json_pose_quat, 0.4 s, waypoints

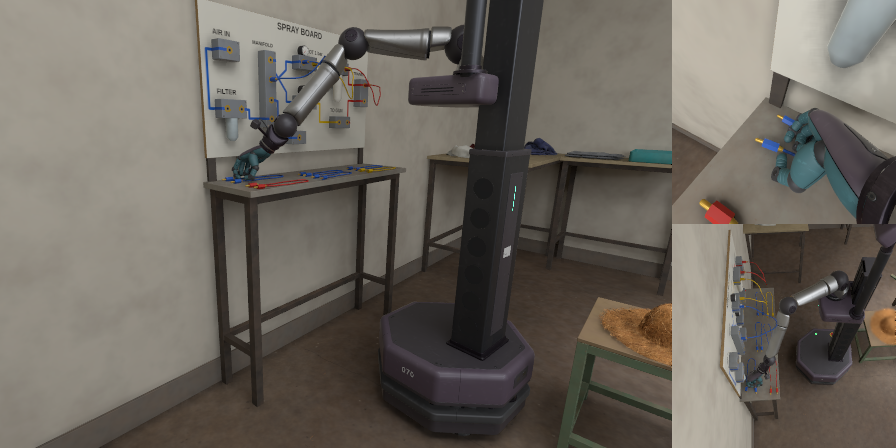R 532 532 785, -9 38 -92, 98 22 0, 10, tips 18 30 106, 17 65 108, 6 44 74, -10 40 66, -22 39 60. Base. Camera -670 1207 996, 71 -66 -25, -67 -74 2
{"arm": {"position": [0.532, 0.532, 0.785], "rotation": [0.156, -0.613, -0.764, -0.125], "gripper": 0.010, "thumb": [0.018, 0.030, 0.106], "index": [0.017, 0.065, 0.108], "middle": [0.006, 0.044, 0.074], "ring": [-0.010, 0.040, 0.066], "little": [-0.022, 0.039, 0.060]}, "base": [0.000, 0.000, 0.000]}

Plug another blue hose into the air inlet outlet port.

{"arm": {"position": [0.531, 0.532, 0.773], "rotation": [0.155, -0.610, -0.767, -0.125], "thumb": [0.018, 0.029, 0.107], "middle": [0.006, 0.044, 0.073], "ring": [-0.010, 0.041, 0.065]}}
